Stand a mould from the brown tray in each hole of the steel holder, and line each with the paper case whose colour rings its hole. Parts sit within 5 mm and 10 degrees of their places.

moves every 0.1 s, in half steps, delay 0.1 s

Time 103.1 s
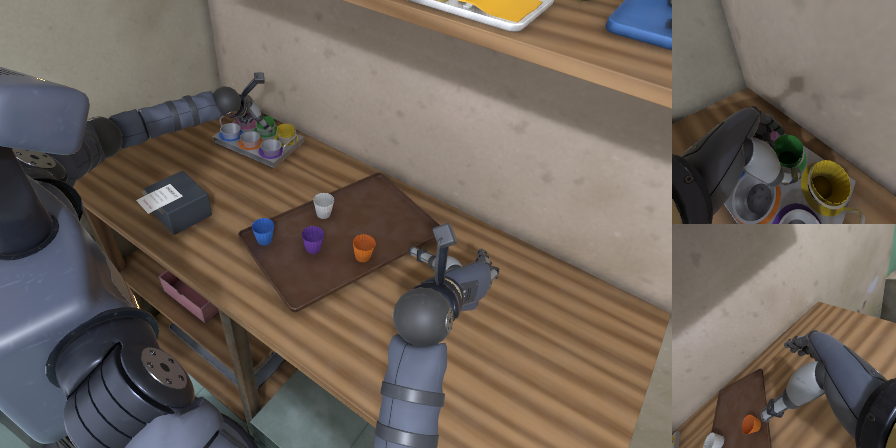C546 R554650379490547588599514504096t515488623i521606624m504606625r487607622l472604602e514664268 L459703554552582523540500408040t515491625i515415626m506456574r490460566l479461559e377663474

L508462486500502500500
L522462459500510500500t500499500
L538472433500518500500e484492503
L547482415499522502500e487494501
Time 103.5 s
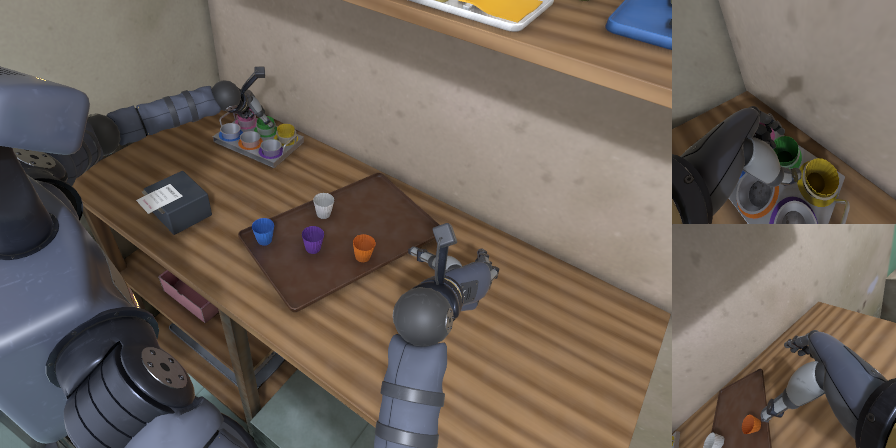C546 R554650379490547588599514504096t515488623i521606624m504606625r487607622l472604602e514664268 L462696548554582520535500406040t515491625i515415626m506456574r490460566l479461559e374661474

L551486410499522502500
L551494410499524502500
L551496410499524502500
L549496410500524500500
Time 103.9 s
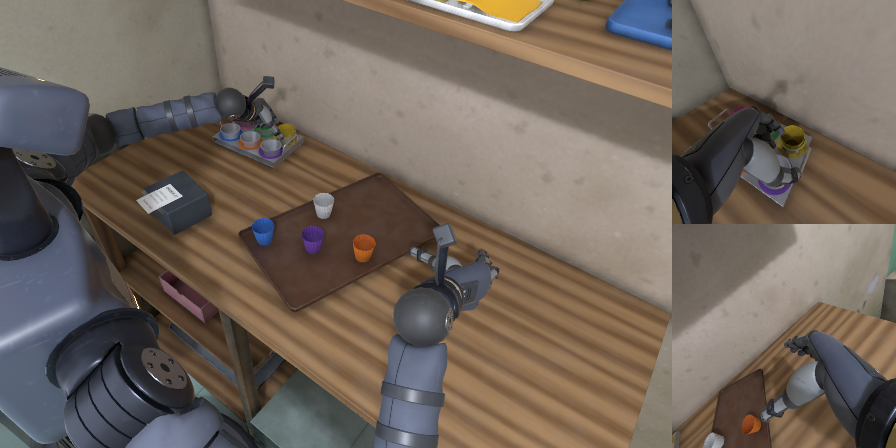C546 R554650379490547588599514504096t515488623i521606624m504606625r487607622l472604602e514664268 L475693525555583510517501401039t515491625i515415626m506456574r490460566l479461559e374662474

L551496410500524500500e513506499
L551498410499522502500e520506499
L551498410499522502500e525510497
L552500408499524502500e527514495
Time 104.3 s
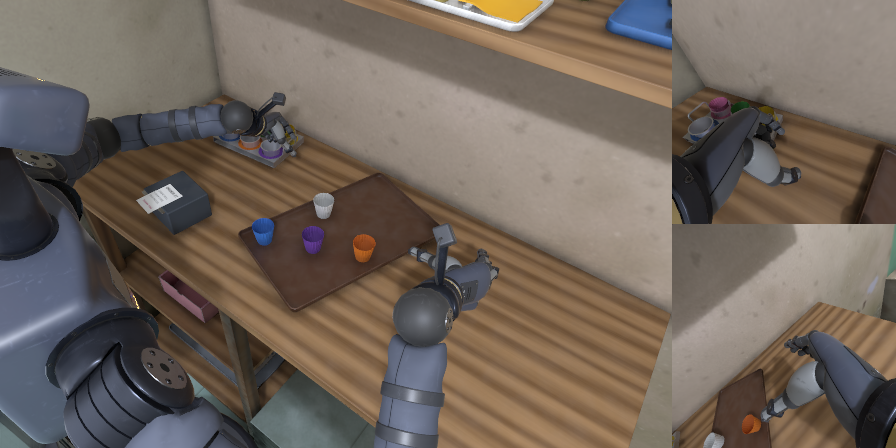C546 R554650379490547588599514504096t515488623i521606624m504606625r487607622l472604602e514664268 L484693508556583502502501400039t515491625i515415626m506456574r490460566l479461559e379664473

L551500410499524502500e532512495
L551500410500524500500e537514493
L551500410500522500500e540514492
L551500410499522502500e542514490
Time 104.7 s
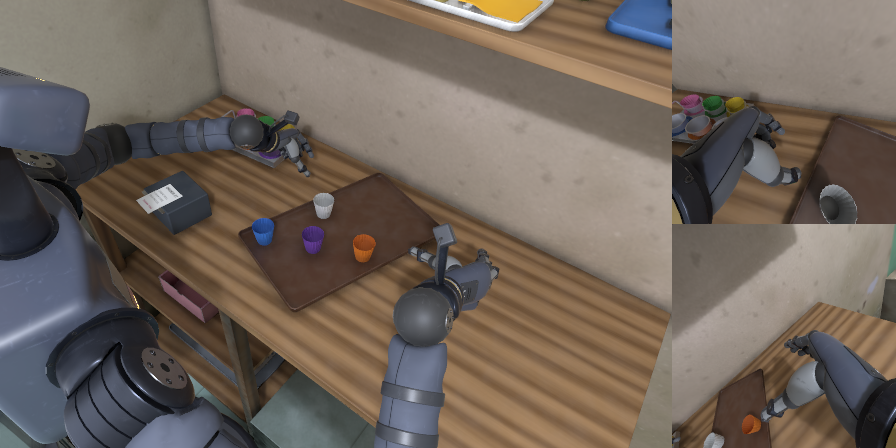C546 R554650379490547588599514504096t515488623i521606624m504606625r487607622l472604602e514664268 L496693487554584492484501401039t515491625i515415626m506456574r490460566l479461559e387667472

L551498410499524502500e547512488
L551500410500524500500e548512486
L551500410500522500500e551510485
L551500410499522502500e556508483
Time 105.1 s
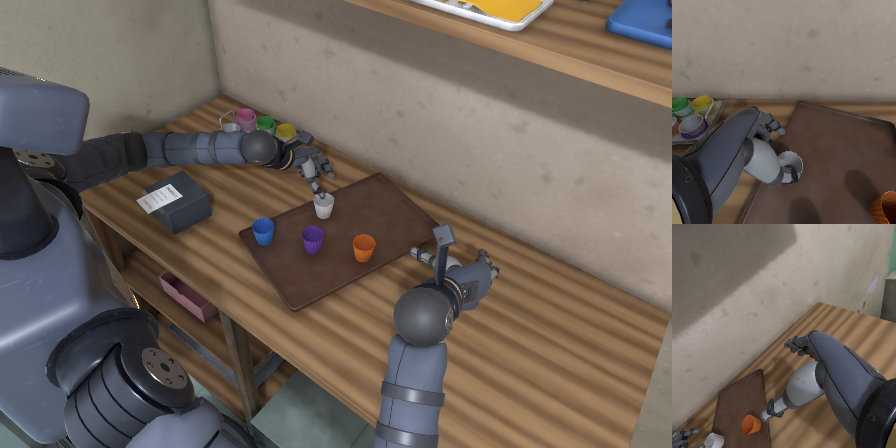C546 R554650379490547588599514504096t515488623i521606624m504606625r487607622l472604602e514664268 L507693467551584483467501406039t515491625i515415626m506456574r490460566l479461559e397670469

L551498410499524502500e557508479
L551498410500524500500e556508476
L550500412500522500500e556504476
L544500425500518500500
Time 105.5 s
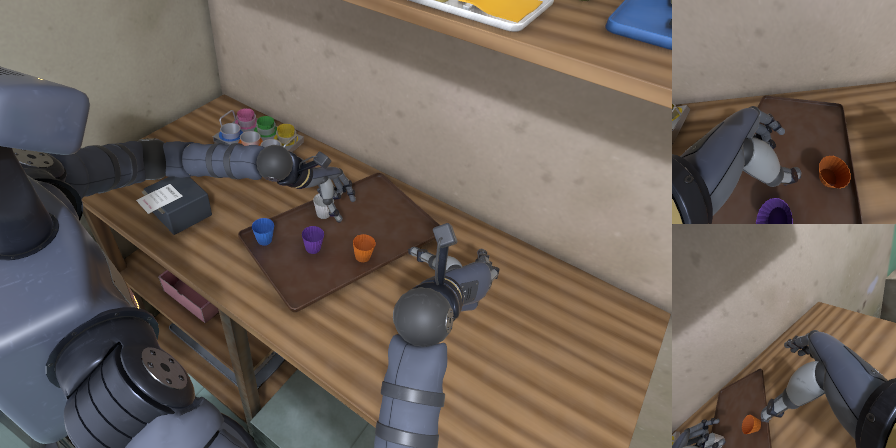C546 R554650379490547588599514504096t515488623i521606624m504606625r487607622l472604602e514664268 L518693447547585474451500413039t515491625i515415626m506456574r490460566l479461559e410671464

L537500437500516500500
L525500456499512502500
L515498472500508500500
L505500487
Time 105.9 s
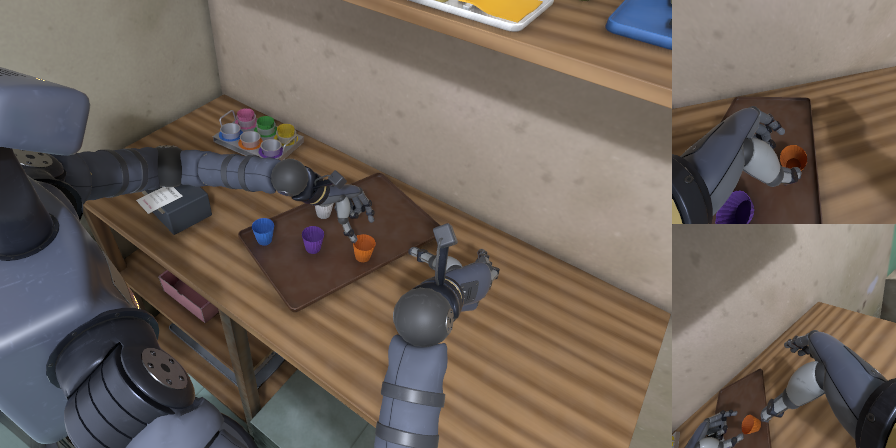C546 R554650379490547588599514504096t515488623i521606624m504606625r487607622l472604602e514664268 L525693435543585469442500419039t515491625i515415626m506456574r490460566l479461559e417672460

hold
hold
hold
L500518500
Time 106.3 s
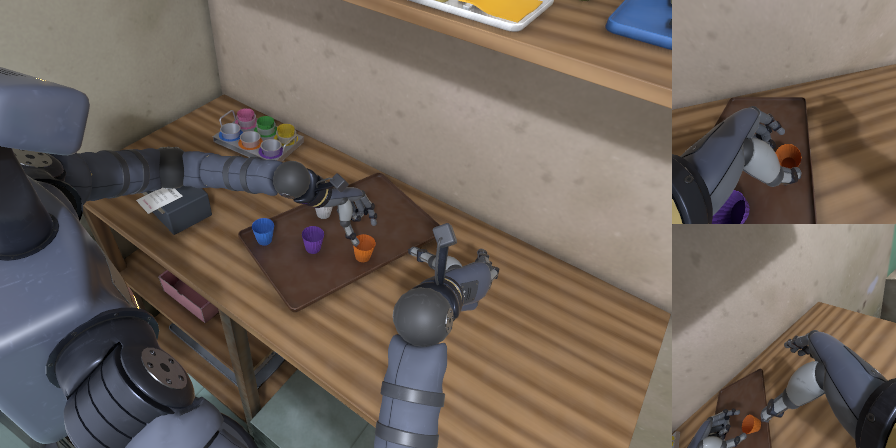C546 R554650379490547588599514504096t515488623i521606624m504606625r487607622l472604602e514664268 L525693434543585469441500419039t515491625i515415626m506456574r490460566l479461559e417672460

L500536500497500501500
L500540500
L499534502500500500500t500499500i500502500
L499526502t500498500i500503500e496506499
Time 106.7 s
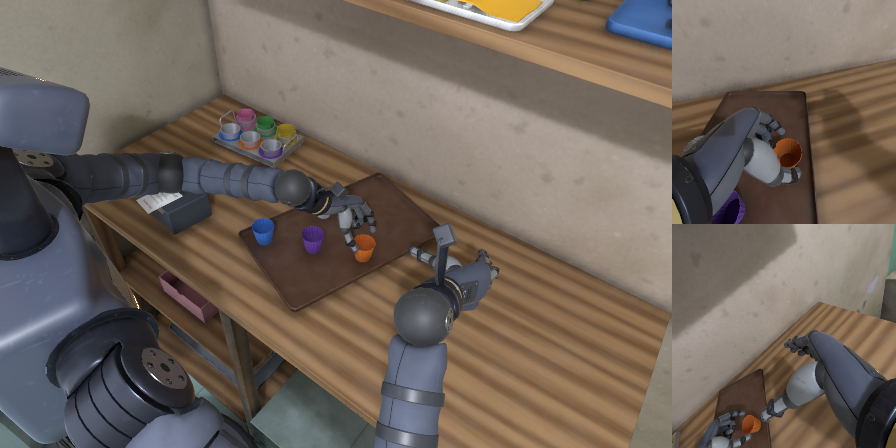C546 R554650379490547588599514504096t515488623i521606624m504606625r487607622l472604602e514664268 L525701434542585468441499419039t515490625i515416626m506456574r490460566l479461559e416675458

L500516500i500503500e497502501
L500506500t500497500i500504500e498500499
hold
Lt500497500
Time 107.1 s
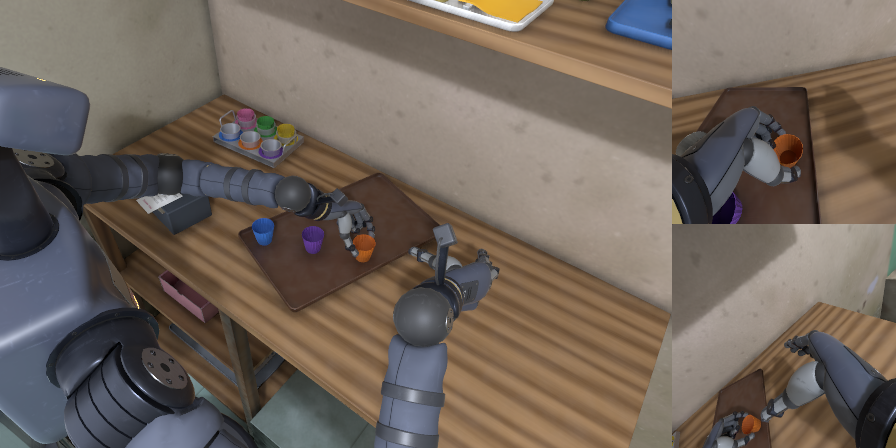C546 R554650379490547588599514504096t515488623i521606624m504606625r487607622l472604602e514664268 L525703434543585468441499419034t515488625i515420626m506456574r490460566l479461559e415675458

Lt500500499i500502499
Lm500500499r500500499l500500499
Lt500496500i500506500m500500501r500500501l500500501
hold
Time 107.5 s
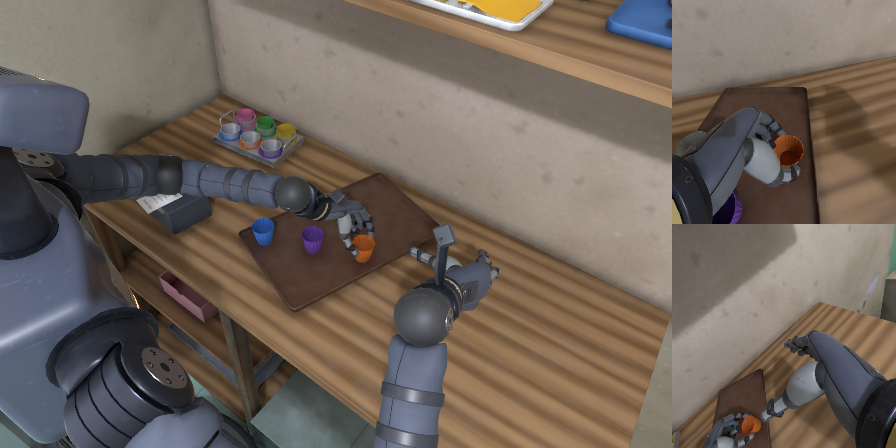C546 R554650379490547588599514504096t515488623i521606624m504606625r487607622l472604602e514664268 L525703434543585468441499419032t515487624i515423625m506456573r490460565l478461559e415675458

Lt500499500i500501500r500500501l500500501
Lt500499500m500500499r500500499l500500499
hold
Lt500498500i500502500r500500498
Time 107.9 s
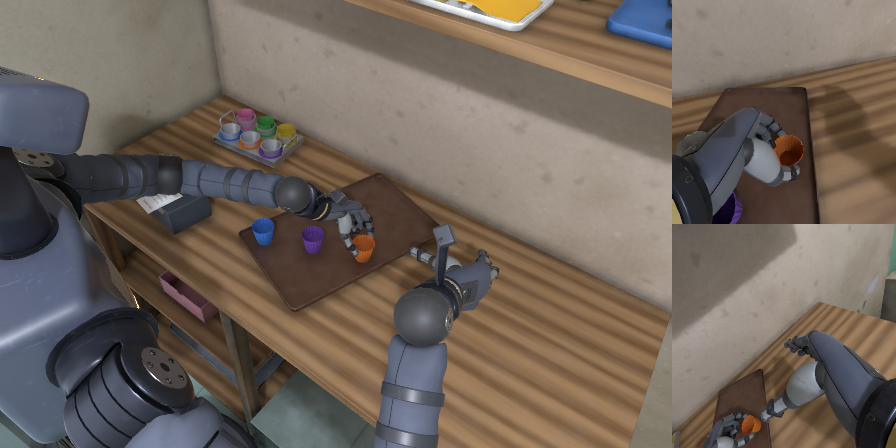C546 R554650379490547588599514504096t515488623i521606624m504606625r487607622l472604602e514664268 L525703434543585468441499419031t515486625i515423625m506457573r490460565l478461559e415675458

Lm500500499l501500499
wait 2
L497478503
L492454510500496500500
L475446533500488500500
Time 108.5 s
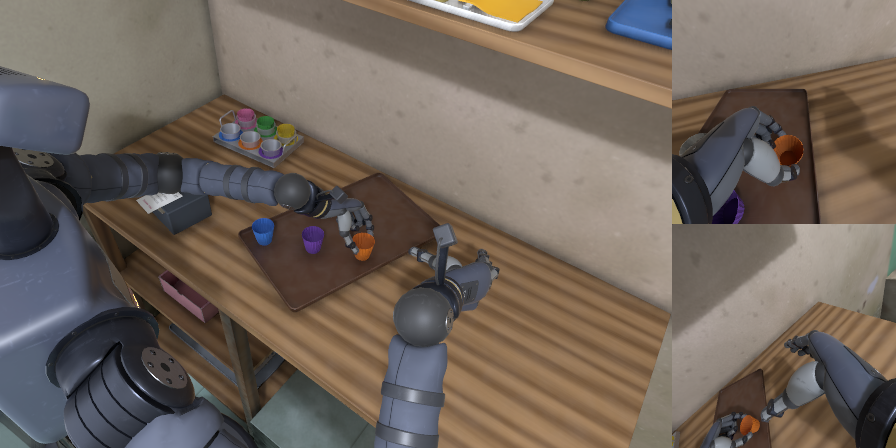C546 R554650379490547588599514504096t515488623i521606624m504606625r487607622l472604602e514664268 L525698435543585469442499418031t515486625i515424625m506457573r490460564l479461558e415674459

L455450558500480500500
L442460574500474500500e455480534
L436472583500472500500e447482533
L436482585500472500500e443488527
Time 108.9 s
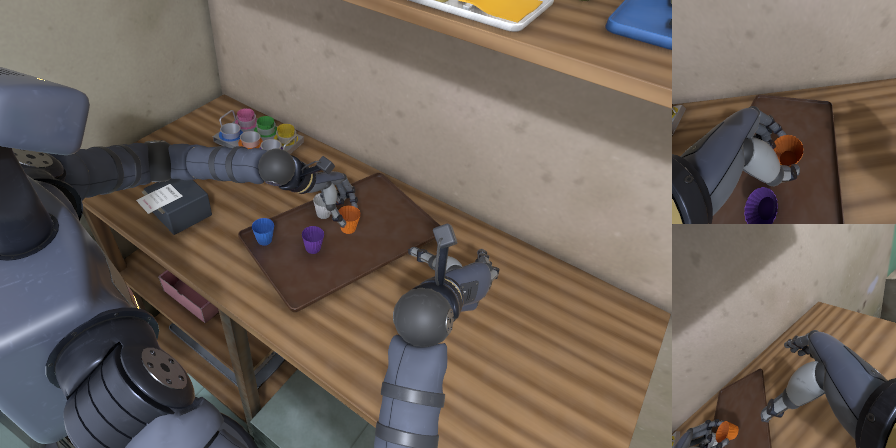C546 R554650379490547588599514504096t515488623i521606624m504606625r487607622l472604602e514664268 L513689450548585477458500409031t515486625i515424625m506457573r490460564l479461558e406670466

L436490585500472500500e442490523
L436492585500470500500e443488521
L435494587500470500500
L435496587500470500500
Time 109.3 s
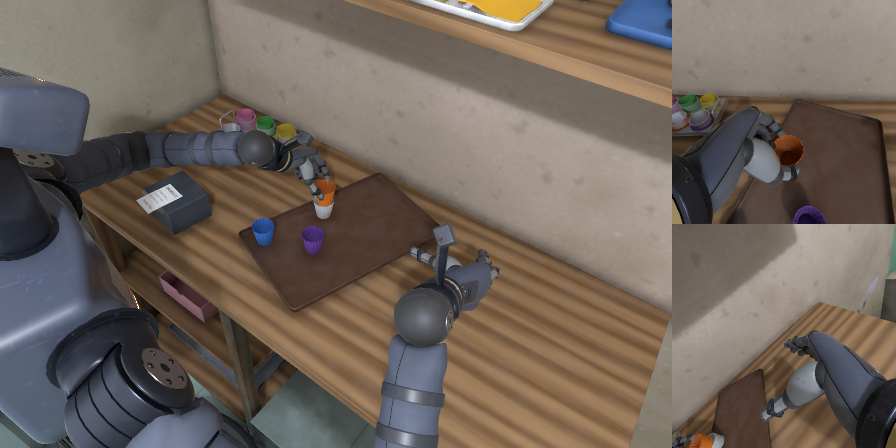C546 R554650379490547588599514504096t515488623i521606624m504606625r487607622l472604602e514664268 L497687472553584490482500402031t515486625i515424625m506457573r490460564l479461558e393668471

L435498587501470503500
L436500585501470503500e449484511
L436500585500470500500e449480511
L436500585500470500500
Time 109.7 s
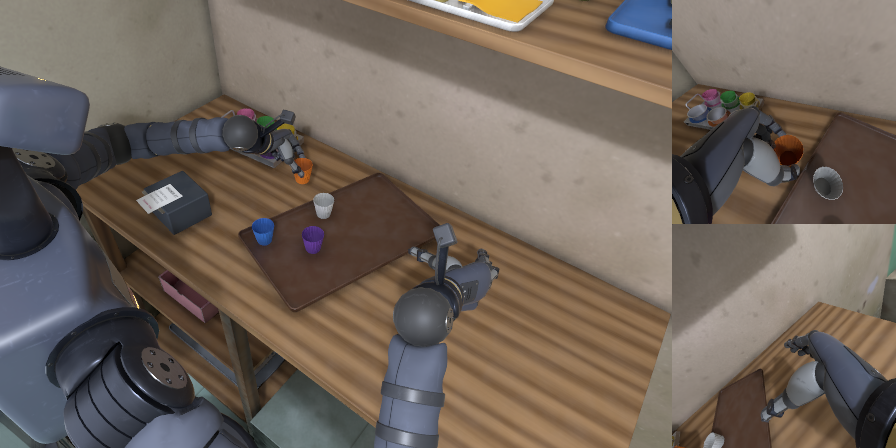C546 R554650379490547588599514504096t515488623i521606624m504606625r487607622l472604602e514664268 L485687489553585501502500400031t515486625i515424625m506457573r490460564l479461558e381665473

L436500585500470500500
L436500585500470500500
L435500587502470501500i501502500
L435500587502470501500e468480505
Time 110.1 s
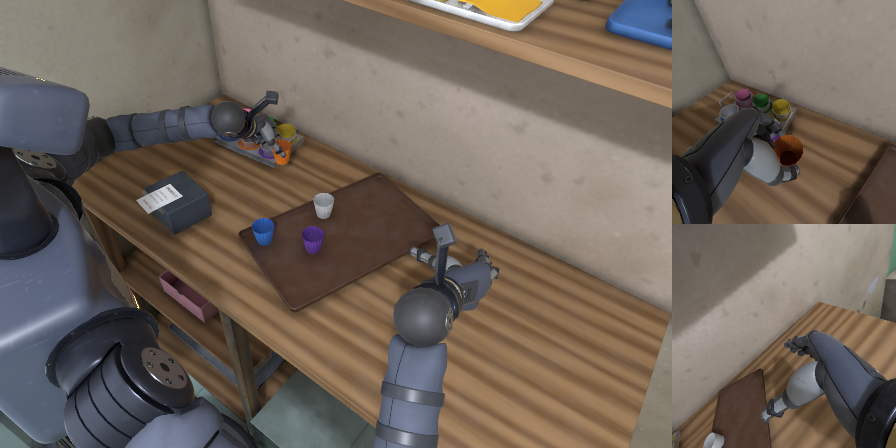C546 R554650379490547588599514504096t515488623i521606624m504606625r487607622l472604602e514664268 L471687508552585513524500403031t515486625i515424625m506457573r490460564l479461558e372662473

L438500585500470500500
L438500585500470500500
L438500584500472500500
L444498573502474501500
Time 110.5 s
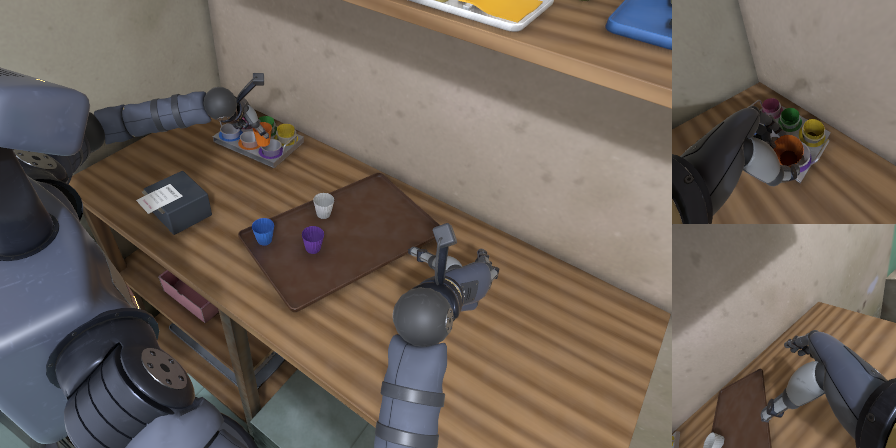C546 R554650379490547588599514504096t515488623i521606624m504606625r487607622l472604602e514664268 L457687527548585524545499411031t515486625i515424626m506457573r490460564l479461558e367659474

L454500559502478501500
L468500544500484500500
L479500526500490500500e501492503
L491500512e499492502
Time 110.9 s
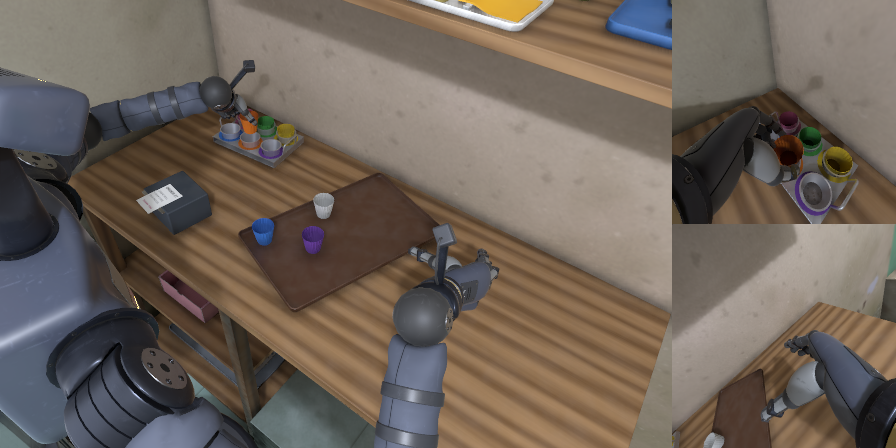C546 R554650379490547588599514504096t515488623i521606624m504606625r487607622l472604602e514664268 L449687537544585529556500417031t515486625i515424626m506457573r490460564l479461558e367658474

hold
hold
L500498500
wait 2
L501522498499500502500
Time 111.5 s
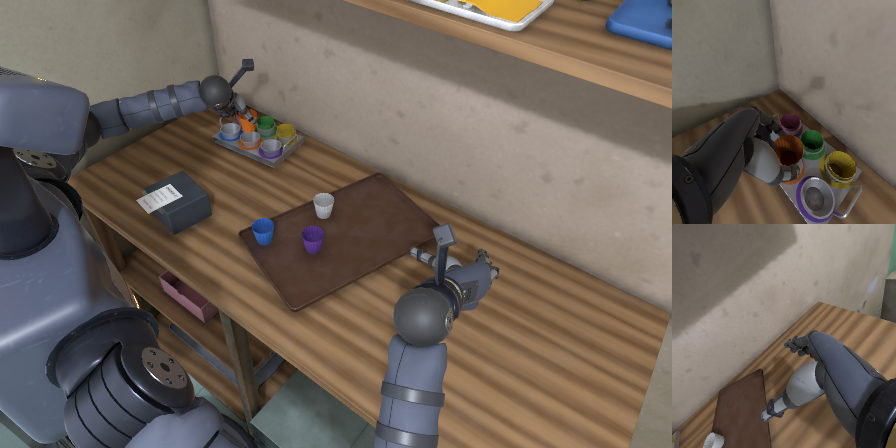C546 R554650379490547588599514504096t515488623i521606624m504606625r487607622l472604602e514664268 L449687538544585530556500417031t515486625i515424626m506457573r490460564l479461558e366657474

L501546498
L501556498
L498550499
L498538499
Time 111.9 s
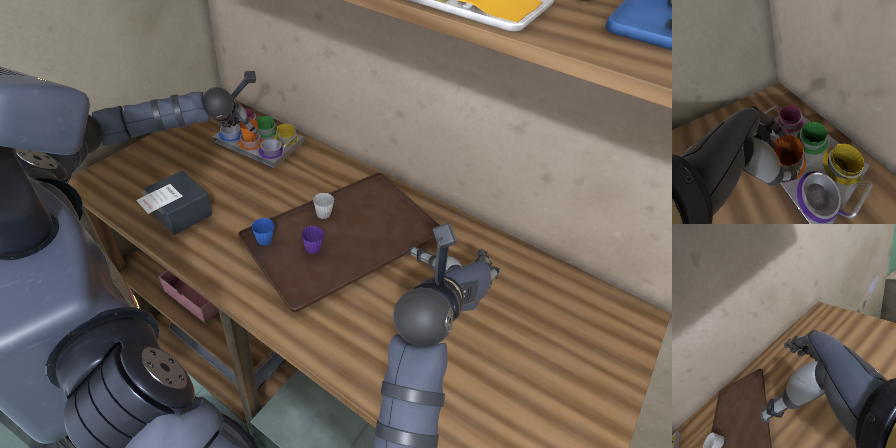C546 R554650379490547588599514504096t515488623i521606624m504606625r487607622l472604602e514664268 L449699538543585530556500417031t515486625i515424626m506457573r490460564l479461558e367661473

L500528500t501499500i500501500
L500516500t500499500
L500508500t500501500i500499500
Lt500502500i500498500
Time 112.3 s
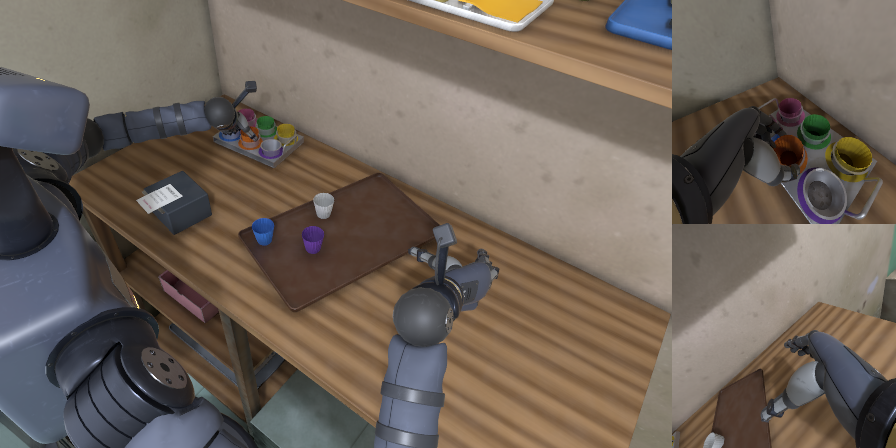C546 R554650379490547588599514504096t515488623i521606624m504606625r487607622l472604602e514664268 L449702538544585530556500417031t515486625i515423626m506457573r490460564l479461558e367662473

Lt500504500i500496500
Lt500505500i500495500
Lt500503500i500494500m500500501r500500501l500500501
hold
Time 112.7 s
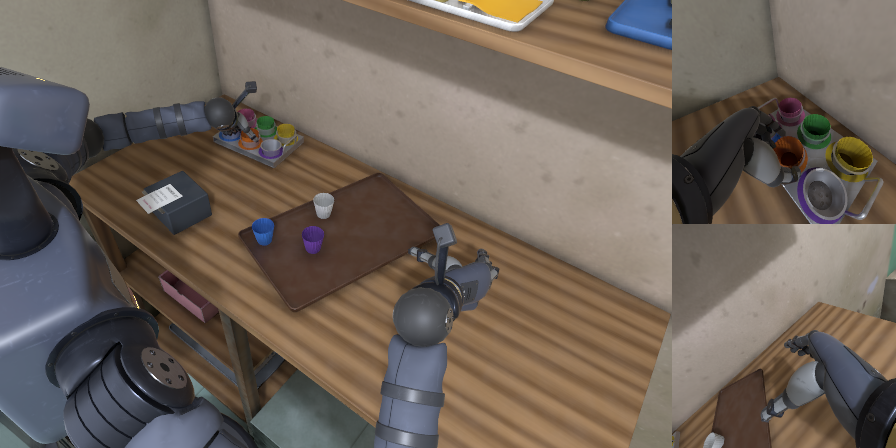C546 R554650379490547588599514504096t515488623i521606624m504606625r487607622l472604602e514664268 L449702538544585530556500417039t515491625i515417626m506457573r490460565l479461559e367662472

L501496498
L503480493m500500501r500500501
L508462484500506500500
L523464455500518500500e490484505
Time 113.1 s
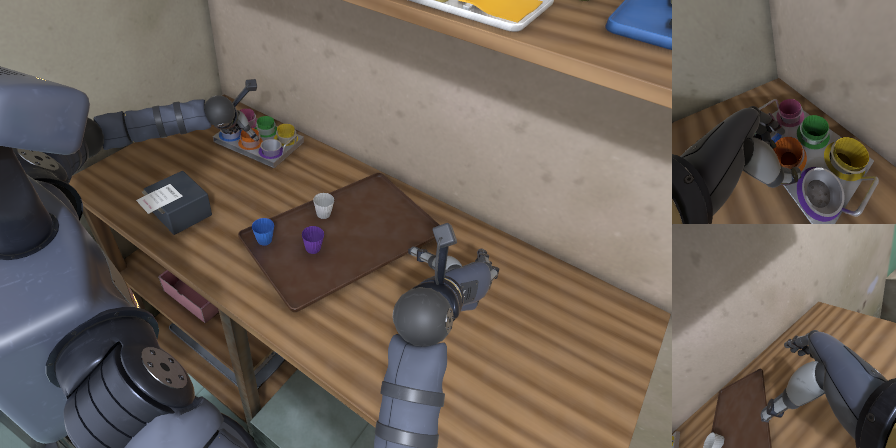C546 R554650379490547588599514504096t515488623i521606624m504606625r487607622l472604602e514664268 L450698536544585529555500416040t515491625i515416626m506457574r490460566l479461559e366661473

L540474428500528500500e489488502
L549484411500532500500e492498499
L550490408500534500500e496502499
L551496406500536500500e501506498
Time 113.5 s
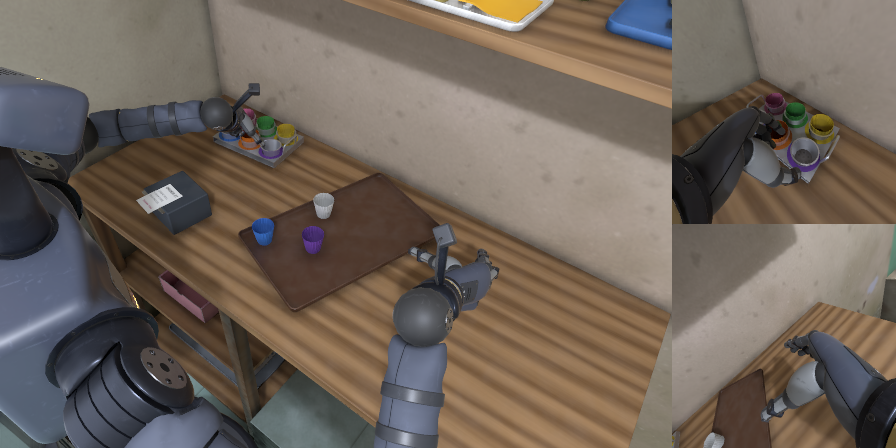C546 R554650379490547588599514504096t515488623i521606624m504606625r487607622l472604602e514664268 L460693518549585518534501406040t515491625i515416626m506457574r490460566l479461559e365660473

L551498404498536499500e504506500
L551498404498536499500
L549498405500536500500
L550500403500536500500
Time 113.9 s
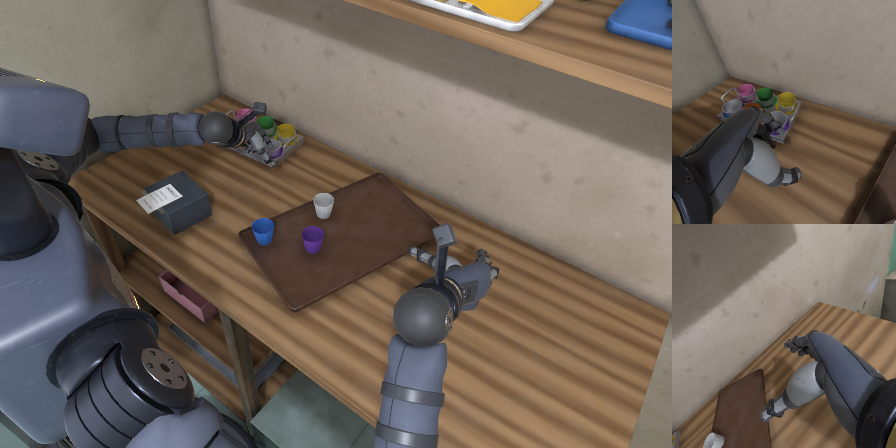C546 R554650379490547588599514504096t515488623i521606624m504606625r487607622l472604602e514664268 L472693494552585503504501400040t515491625i515416626m506457574r490460566l479461559e367662473

L548500403498536499500
L548500403498536499500e526510499
L545500404500536500500
L545498404500536500500
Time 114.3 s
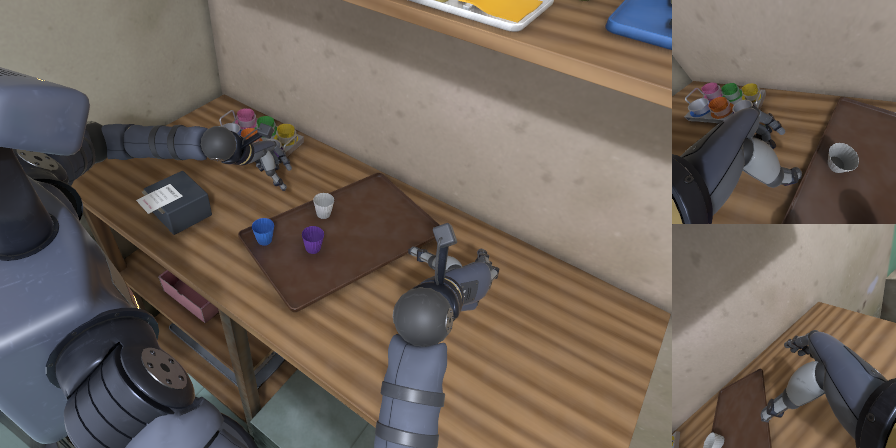C546 R554650379490547588599514504096t515488623i521606624m504606625r487607622l472604602e514664268 L482693472551585488477500403040t515491625i515416626m506457574r490460566l479461559e373666472

L546500402498534499500
L546500402498534499500
L543500405500534500500e545514494
L537500414500530500500e543508495
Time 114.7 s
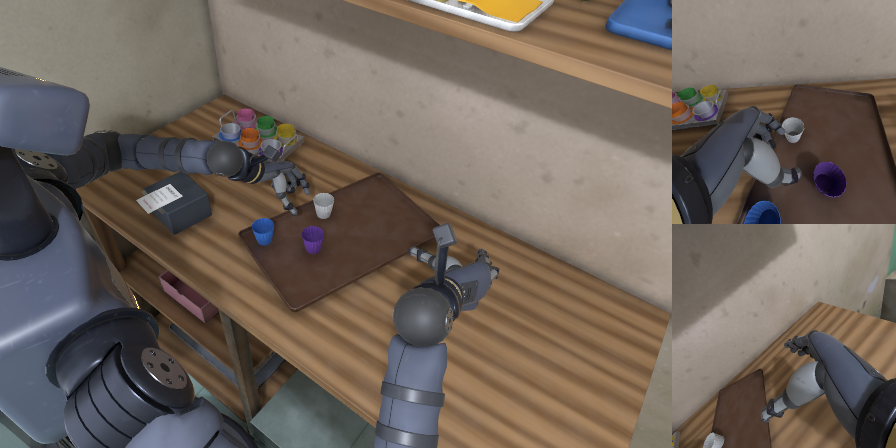C546 R554650379490547588599514504096t515488623i521606624m504606625r487607622l472604602e514664268 L491693452547585477456500410040t515491625i515416626m506457574r490460566l479461559e383670470

L531500429500524500500
L522500448500518500500
L514498469498512499500
L505500487
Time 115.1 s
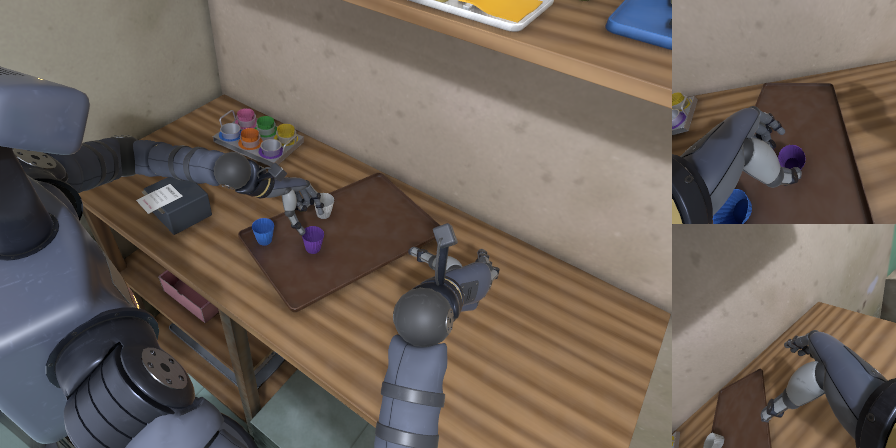C546 R554650379490547588599514504096t515488623i521606624m504606625r487607622l472604602e514664268 L496693440543585470444500417040t515491625i515416626m506457574r490460566l479461559e390672469

L501500496
hold
hold
L499518502
L499536502503502499500
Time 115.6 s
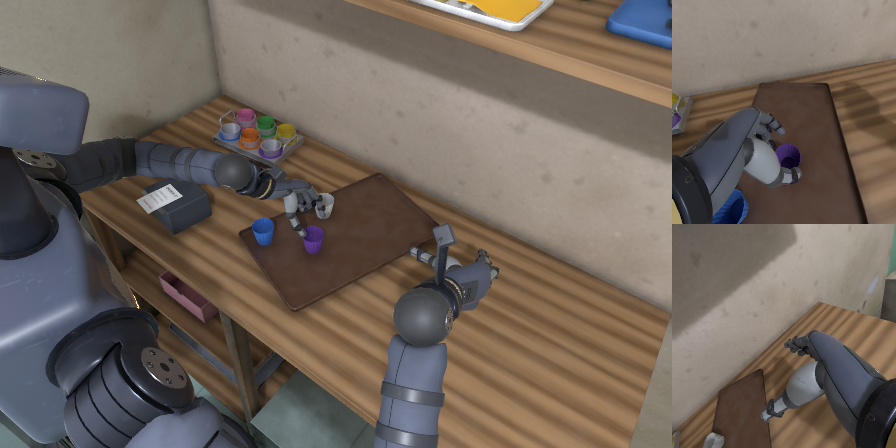C546 R554650379490547588599514504096t515488623i521606624m504606625r487607622l472604602e514664268 L496693440544585470443500418040t515491625i515416626m506457574r490460566l479461559e390672468

L499540502
L497534501t500497500i500504500
L498526499t500496500
L500518500t500496500i500504500
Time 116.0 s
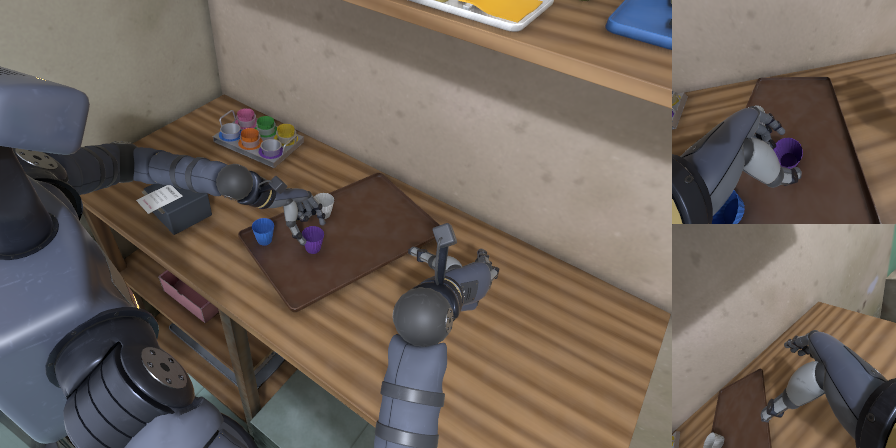C546 R554650379490547588599514504096t515488623i521606624m504606625r487607622l472604602e514664268 L496701440543585470442501418037t515490625i515417626m506457574r490460566l479461559e387675467

Lt500500499i500501500
Lt500500499i500501500m500500499r500500499
Lt500498500i500503500m500499500r500500501
Lt500495501i500505500m500500501r500500501
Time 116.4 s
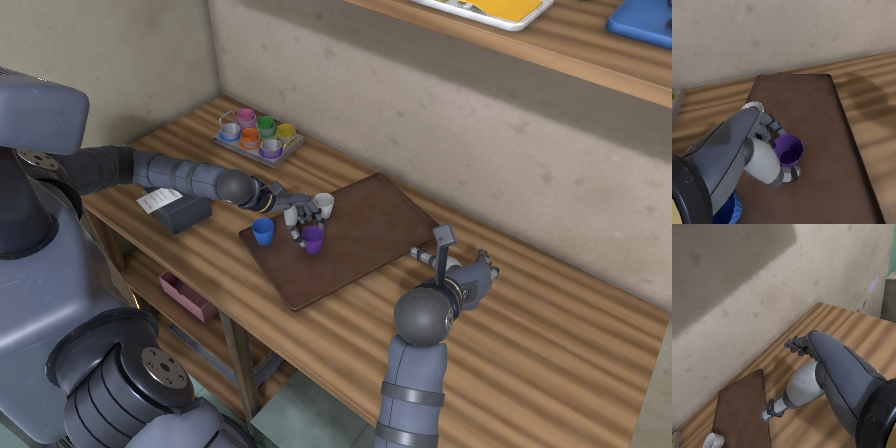C546 R554650379490547588599514504096t515488623i521606624m504606625r487607622l472604602e514664268 L496703440543585470442501418034t515487624i515420626m506456574r490460566l479461559e387676467

Li500505500m500500501
Lt500501500i500502500
Lt500499500m500500499r500500499
Lm500500498r500500498l500500499
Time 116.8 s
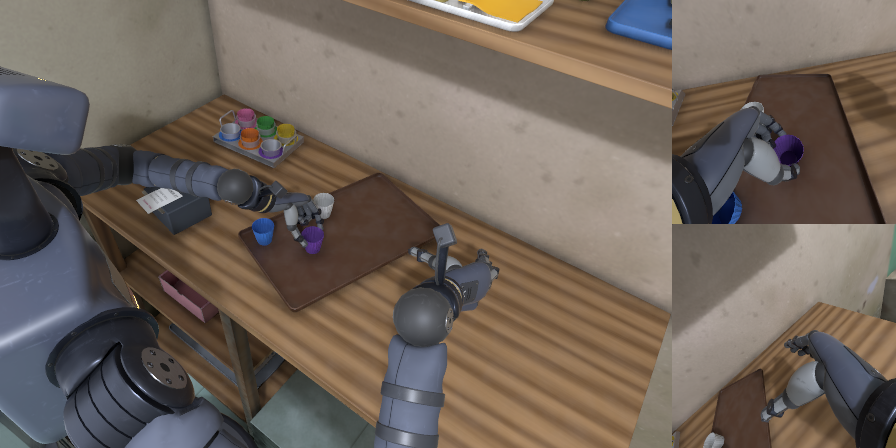C546 R554650379490547588599514504096t515488623i521606624m504606625r487607622l472604602e514664268 L496703440544585470442501418031t515486625i515423626m506456573r490460565l478461559e387676467

Lt500497500
Li500502500
hold
L500496500
L499478502
L496456509500496500500e505478515
